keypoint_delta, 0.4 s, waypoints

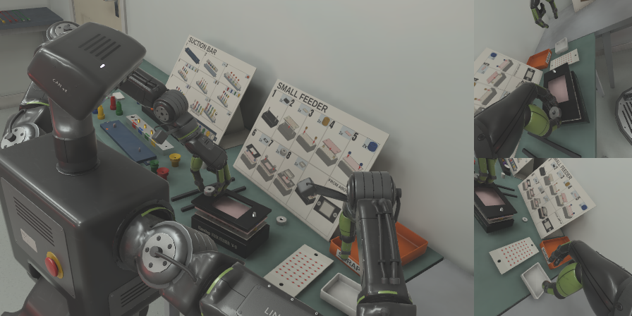R 243 600 717, 0 100 1, 28 -1 96, 40, tips 15 19 124, 23 74 125, 6 74 125, -10 40 66, -21 40 59. L -39 653 971, -1 100 1, -95 -1 31, 19, tips 15 -31 124, 24 -64 124, 7 -66 124, -10 -41 57, -22 -41 51. Base. Camera 1563, 2 50 87, 100 -5 0

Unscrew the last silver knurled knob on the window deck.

R500500500501500504499500495t500500500i500501500m500500500r500500499l499500499 L501500501513501480486500516t503477492i498511497m499512496r500499499l500499499 B500500500
